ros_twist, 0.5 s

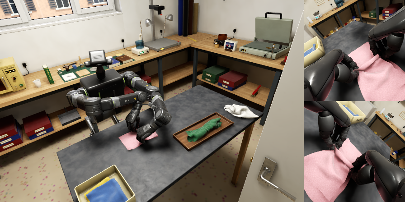R 462 9 26, 10 -1 -100, 27 -96 4, 0, tips 17 39 123, 22 55 126, 5 54 125, -13 49 122, -27 50 110. L 564 -4 34, -29 2 -96, 29 96 -7, 0, tips 15 -39 124, 21 -53 126, 4 -54 126, -12 -47 122, -28 -49 109. Base. Camera 1288 -392 823, -70 47 -54, 59 80 -8

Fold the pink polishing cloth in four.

right_twist: {linear: {x: 0.000, y: -0.001, z: 0.053}, angular: {x: 0.01, y: -0.13, z: -0.10}}
right_gripper: {position: 0.000}
right_thumb: {thumb_x: 0.000, thumb_y: 0.000, thumb_z: 0.000}
right_index: {index_x: 0.000, index_y: 0.000, index_z: 0.000}
right_middle: {middle_x: 0.000, middle_y: 0.000, middle_z: 0.000}
right_ring: {ring_x: -0.001, ring_y: -0.002, ring_z: 0.002}
right_little: {little_x: 0.000, little_y: 0.000, little_z: 0.000}
left_twist: {linear: {x: -0.002, y: 0.002, z: 0.047}, angular: {x: -0.02, y: -0.09, z: -0.13}}
left_gripper: {position: 0.000}
left_thumb: {thumb_x: 0.000, thumb_y: 0.000, thumb_z: 0.000}
left_index: {index_x: 0.000, index_y: 0.000, index_z: 0.000}
left_middle: {middle_x: 0.000, middle_y: 0.000, middle_z: 0.000}
left_ring: {ring_x: 0.000, ring_y: 0.000, ring_z: 0.000}
left_little: {little_x: 0.000, little_y: 0.000, little_z: 0.000}
cmd_vel: {linear: {x: 0.000, y: 0.000}, angular: {z: 0.000}}
